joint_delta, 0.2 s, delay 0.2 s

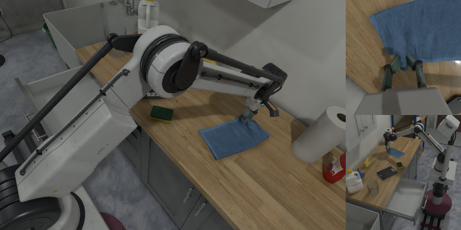R joints 8 52 118 0 90 92, 837 -120 942, 0 0 -100, -98 18 0, 11. Torso joints 334. Base. Camera 137 -304 1633, 49 43 -76, 75 -65 11

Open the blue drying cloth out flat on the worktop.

R500506500499501501534
